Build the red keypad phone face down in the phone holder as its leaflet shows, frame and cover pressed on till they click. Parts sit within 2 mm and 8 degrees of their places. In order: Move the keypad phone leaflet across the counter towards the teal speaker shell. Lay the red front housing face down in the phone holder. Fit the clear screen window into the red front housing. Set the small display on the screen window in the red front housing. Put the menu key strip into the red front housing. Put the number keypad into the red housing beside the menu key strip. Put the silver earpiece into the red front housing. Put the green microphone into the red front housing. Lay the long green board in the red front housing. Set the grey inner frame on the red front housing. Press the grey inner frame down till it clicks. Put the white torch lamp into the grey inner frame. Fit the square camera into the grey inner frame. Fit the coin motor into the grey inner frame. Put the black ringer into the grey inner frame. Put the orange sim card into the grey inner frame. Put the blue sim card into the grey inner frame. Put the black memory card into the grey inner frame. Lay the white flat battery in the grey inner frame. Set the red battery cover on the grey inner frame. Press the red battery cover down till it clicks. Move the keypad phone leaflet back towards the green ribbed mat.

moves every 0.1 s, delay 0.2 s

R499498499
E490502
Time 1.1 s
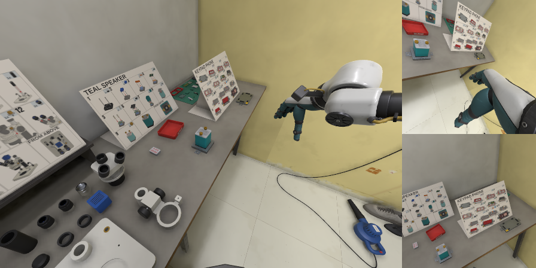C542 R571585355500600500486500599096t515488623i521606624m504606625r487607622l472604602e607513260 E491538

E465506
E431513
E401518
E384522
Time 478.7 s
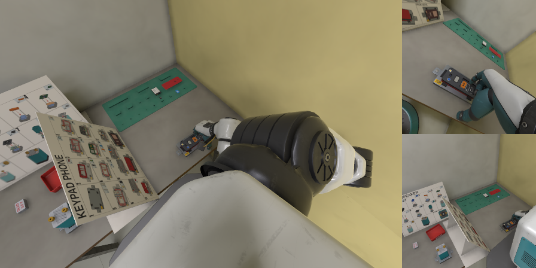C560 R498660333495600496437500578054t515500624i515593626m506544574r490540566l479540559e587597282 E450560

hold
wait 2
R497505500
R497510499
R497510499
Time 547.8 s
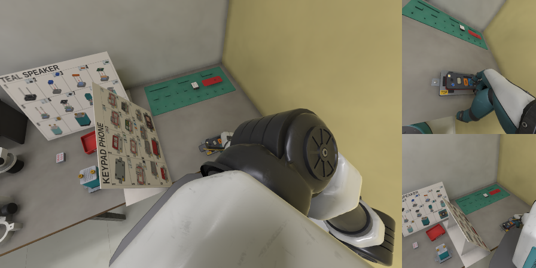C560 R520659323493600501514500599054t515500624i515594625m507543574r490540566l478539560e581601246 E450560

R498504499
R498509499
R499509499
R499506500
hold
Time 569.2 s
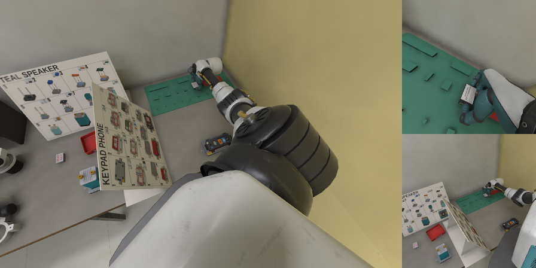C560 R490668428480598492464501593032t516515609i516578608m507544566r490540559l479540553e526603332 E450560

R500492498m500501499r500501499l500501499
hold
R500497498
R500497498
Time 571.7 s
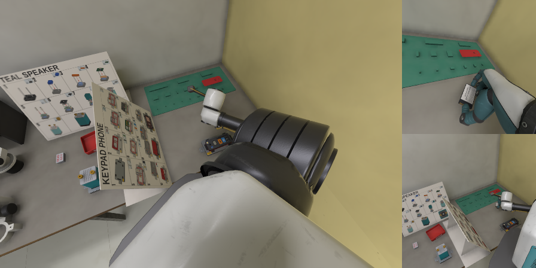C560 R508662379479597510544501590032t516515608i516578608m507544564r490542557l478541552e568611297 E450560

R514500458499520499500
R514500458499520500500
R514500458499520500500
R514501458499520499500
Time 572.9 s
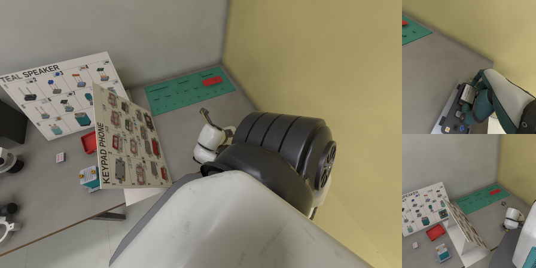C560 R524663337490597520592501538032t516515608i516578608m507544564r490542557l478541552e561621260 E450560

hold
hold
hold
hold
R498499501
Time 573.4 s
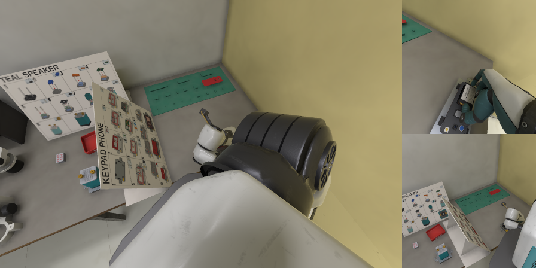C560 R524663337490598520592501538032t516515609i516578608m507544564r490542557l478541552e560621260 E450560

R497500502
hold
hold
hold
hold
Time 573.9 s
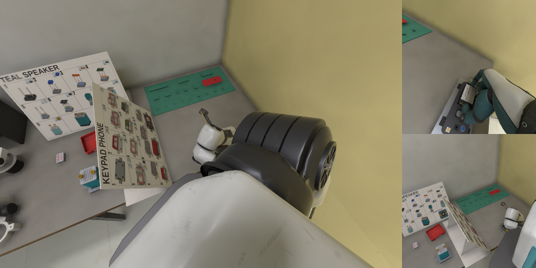C560 R523663337490598520592501538032t516515608i516578608m507544564r490542557l478541552e560622261 E450560

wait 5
R499501500498501500500
R499503501497501500500
R499503501
R499502500
R499501499
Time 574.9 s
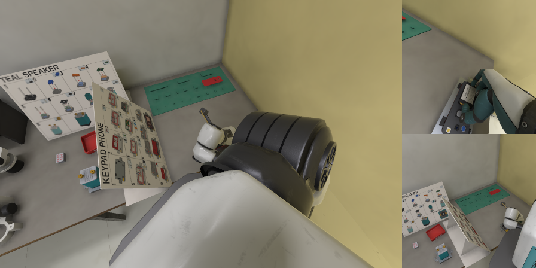C560 R523665337490598517593502537032t516515609i516578608m507544564r490542557l478541552e560622262 E450560

hold
hold
hold
hold
hold
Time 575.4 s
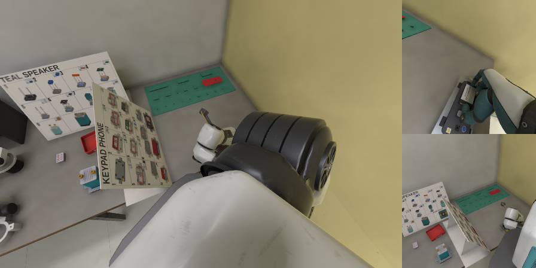C560 R523665337490598517593502537032t516515609i516578608m507544564r490542557l478541552e560622262 E450560

hold
hold
hold
hold
hold
R498500501
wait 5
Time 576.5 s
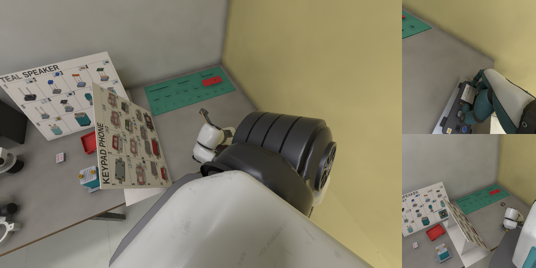C560 R523665338490598517593502537032t516515608i516578608m507544564r490542557l478541552e560622262 E450560

hold
Rt500502499i500498500
Rt501500500i500499500
Rt499498503i499502503
Rt499497505i499503506
Rt499497504i499504505m500500502r500499502l500499501
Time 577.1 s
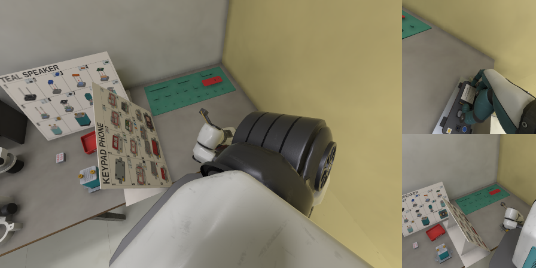C560 R523665338490598517593502537032t516515609i516578608m507544564r490542557l478541552e560622262 E450560

Rm500499504
R499498499t499497501i500503502l500500502
R499492499r500500502l501500502
R499487500t500498501i500503502
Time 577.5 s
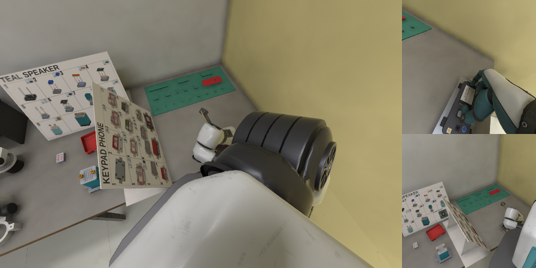C560 R523665338490598518593502537034t515513613i515580613m507544567r490541559l478540553e560622263 E450560

R499485500t501500500i500501500m500500502r500500502l500500502
R499489499m500500504r500500502l500500502
Ri500499499m500500505r500499504
Rr500499503l500500502
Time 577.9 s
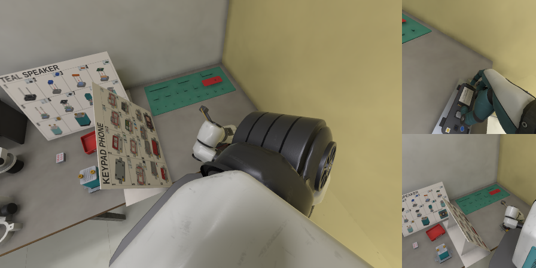C560 R523660338490598518593502537038t515511613i515583615m507543569r490541561l478541555e561621264 E450560

R498499500r500500502
Rm500500501r500500502l500500502
Rt500499501i500501502m500500502
Rt501495505i501506506m499501512
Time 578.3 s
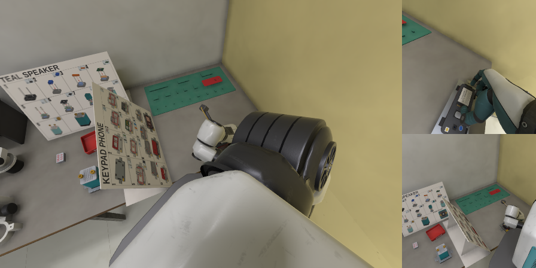C560 R523660338490598518593502537037t515511613i515583614m507543573r490540565l478540558e561621264 E450560

Rt503488509i504515510m498514535
Rt497482509i506519508m499537546l501499500
Rt497483505i507511504m501557536l501499501
Rt501491500i505504500m502546515
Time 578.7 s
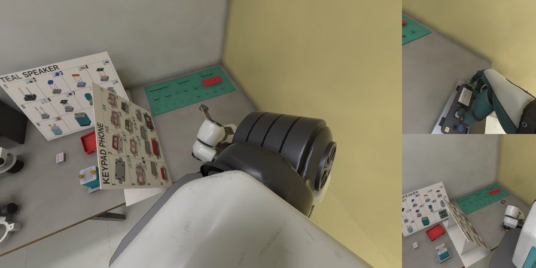C560 R523660338490598517593502537066t517498623i518600625m505557610r490540566l478540559e561621264 E450560

Rt501496499i503502500m501528502
Rm500510499
hold
B499498506
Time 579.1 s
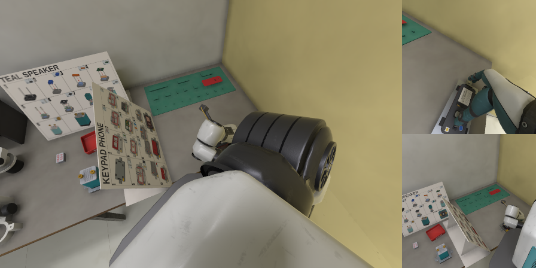C560 R523660338490598517593502537096t515488623i524605624m506606626r490540566l479539559e561621264 E450560

B495493519
B491487535
B488483544
B490485539
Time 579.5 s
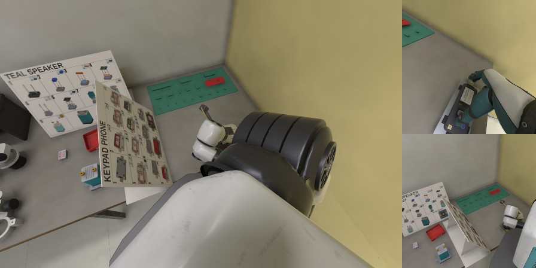C560 R524660338491598518593502537096t515488623i524606624m506606625r490540566l479539559e563621265 E450560

B494491523
hold
hold
hold
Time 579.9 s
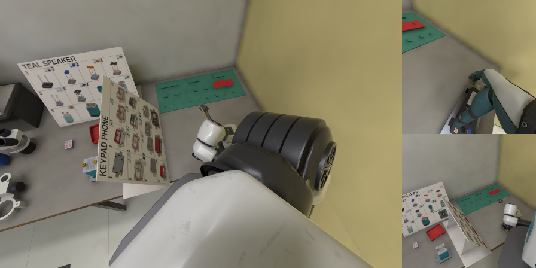C560 R522660337490598517593503537096t515488623i524606624m506606625r490540566l479539559e558622263 E450560

hold
hold
hold
hold
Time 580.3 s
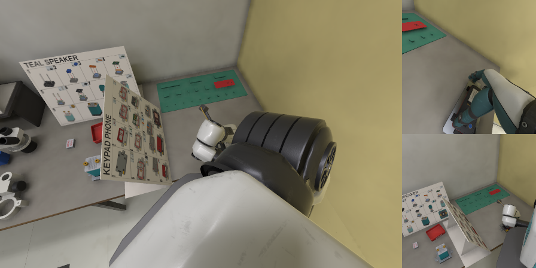C560 R524660338491598518593502537096t515488623i524606624m506606625r490540566l479539559e562621264 E450560

hold
hold
R499499512499496499500t500508501i500488501m500492500
R501499527498491498500t500511501i500484501m500488500
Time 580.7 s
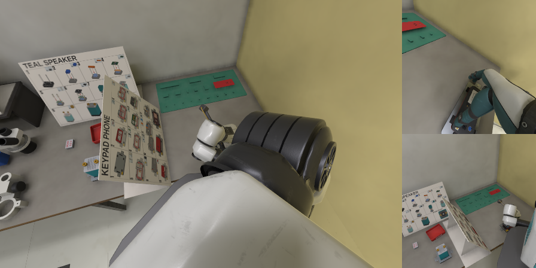C560 R523660337490598517593502537096t515488623i524606624m506606625r490540566l479539559e561621264 E450560

R503498541497486496500t500515501i500486501m500488500
R503498549496484496500t500513500i500495500m500488500
R502498552497482496500t500506500i500495500m500490500
R501497552498480497500t500506500m500495500
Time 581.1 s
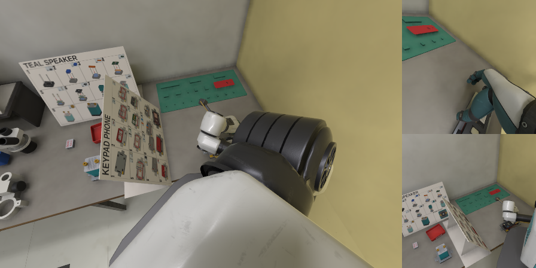C560 R525660355492599511583500556069t515505624i524589626m506589625r490540566l479539559e570614283 E450560

R502497551498478497500t500502500i500500499m501500500
R503497552499476497500t500507500i500499500m500499500r500501498l500500499
R503498552500476498500t500499500m500499500r500501500l500499500
R503499552500476499500t500504500i500496501m500497500r500500499
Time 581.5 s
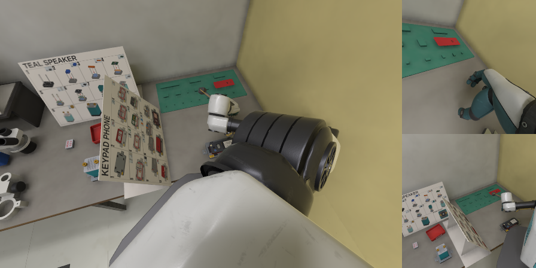C560 R527660374494600506565499576063t515509624i524587625m507587625r490540566l479539559e579597305 E450560

R502499551500476499500t500499500i500498500m500498500r500500501l500500501
R502498552500475498500m500499500
R503498553500475498500
R503498552500475498500
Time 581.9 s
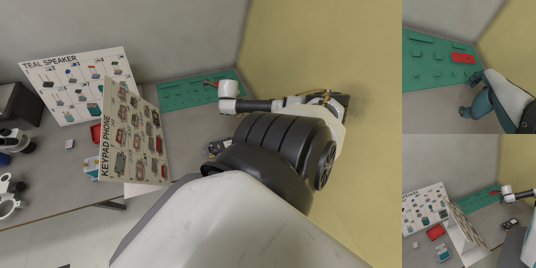C560 R529660395494600503535499594059t515510624i524584625m506584625r490540566l479539560e579585317 E450560

R503499548500477499500
R503499545500479499500
R502500541501481498500
R501500537501482498500
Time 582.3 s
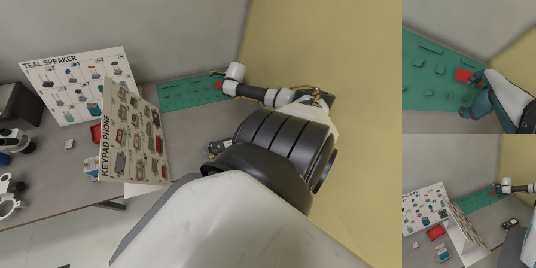C560 R531659418496600500499500600060t515510624i524584625m506584625r490541566l479539560e570591322 E450560

R501501533500483498500
R500505525500487499500
R499511516500491500500
R498512506
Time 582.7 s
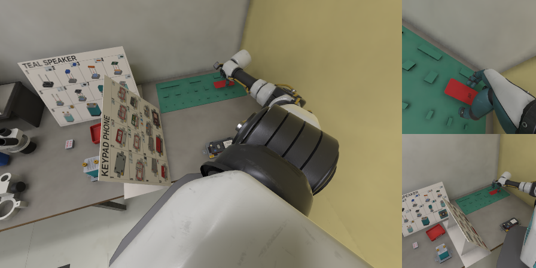C560 R532660431498600499479501598060t515510624i524584625m506584625r490541566l479539560e554596329 E450560

R498506500501498499500
R499501497
hold
hold
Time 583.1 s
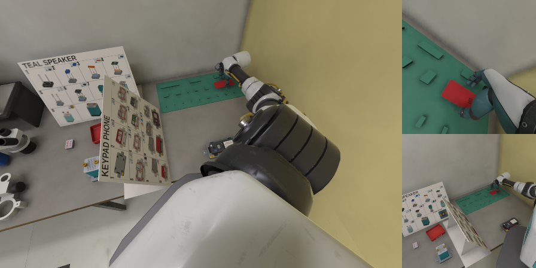C560 R532664433498600499475500597060t515510624i524584625m506584625r490541566l479539560e548597331 E450560

hold
hold
R499498498
hold
R500497496
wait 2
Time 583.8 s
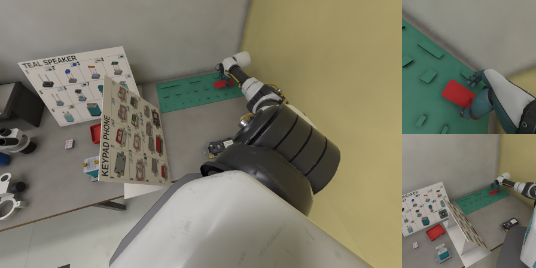C560 R532664432498600499475500597060t515510624i524584625m506584625r490541566l479539560e549597331 E450560

hold
hold
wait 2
R500502498
R500507499
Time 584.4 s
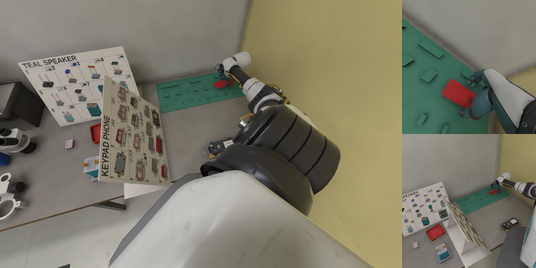C560 R532664432498600499475500597060t515510624i524584625m506584625r490541566l479539560e549597331 E450560

R500508499
R499505498
hold
hold
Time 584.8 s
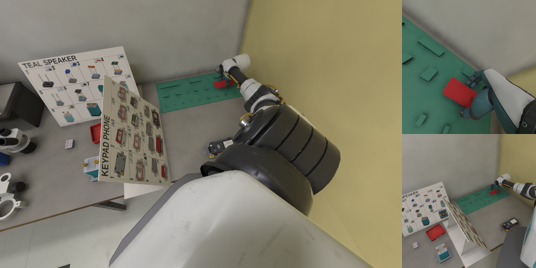C560 R533667432498600499475500597059t515510624i524584625m506584625r490541566l479539560e546598331 E450560

hold
Rt500505500i500495500m500495500
hold
Ri500495500
Rt500504500i500495500m500495500
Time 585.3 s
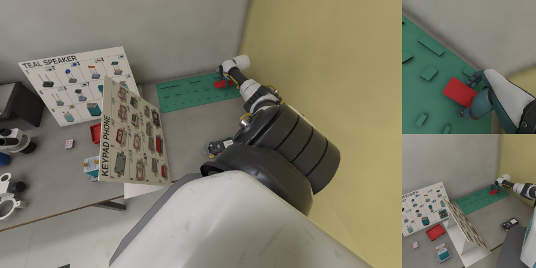C560 R533667433498600500475500597054t515513624i524580625m506583625r490541566l479539560e546598331 E450560

Rt500499500i500499500m500495500
Ri500501500m500495500
Rm500495500
Rt500505500i500497500m500499500r500500499l500500499
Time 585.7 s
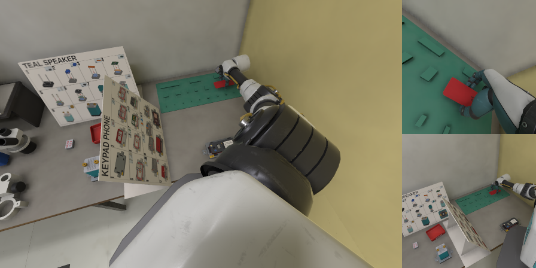C560 R532667433498600500475500597052t515513624i524579625m506580625r490541566l479539560e546598331 E450560

Rt500508499i500495499m500498499r500500497l500500497
hold
Ri499496500m500496500r500500497l501500497
R500499498r500500497
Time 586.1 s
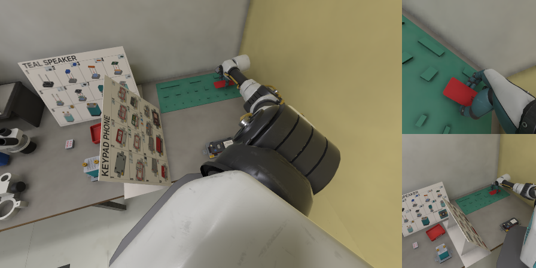C560 R533667432498600500475500597049t515515624i524578625m506579625r490540564l479539557e546598331 E450560

Rt501506500l501501498
Rm500497500r499500497l500501498
hold
R500496497
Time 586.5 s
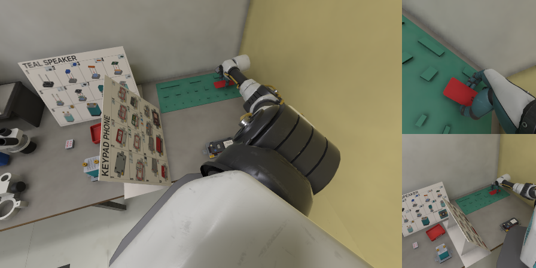C560 R533667433498600500475500597049t515514624i523578626m506578625r490540561l479540555e546598331 E450560

R500493497r500501499l500501499
R500490498
R499490498500501501500
R499492498
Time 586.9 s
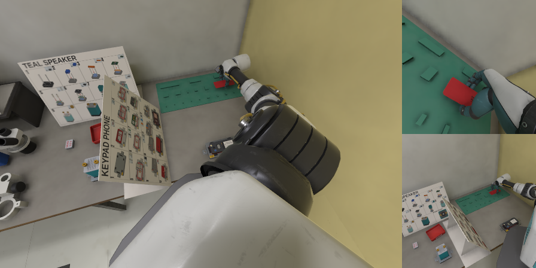C560 R533666432498600499475500597049t515515624i523578626m506578625r490541559l478541553e548598331 E450560

R499495498500500500500
hold
hold
hold
